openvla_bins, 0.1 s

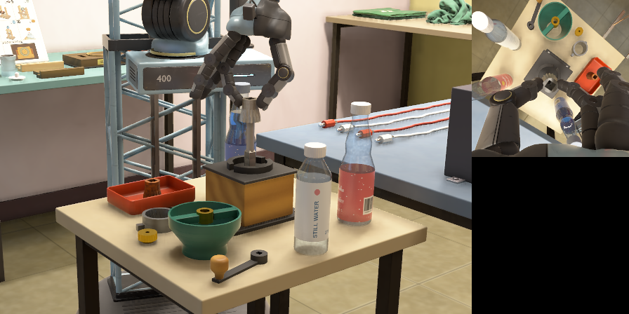R 27 -111 1395, -13 99 0, -94 -13 30, 22, tips 0 -24 175, 30 95 176, 0 21 178, -30 108 171. Camera 1318, 1 -96 -27

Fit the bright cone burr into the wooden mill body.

128 135 130 128 128 128 13 128 128 128 128 128 128 128 128 128 128 128 128
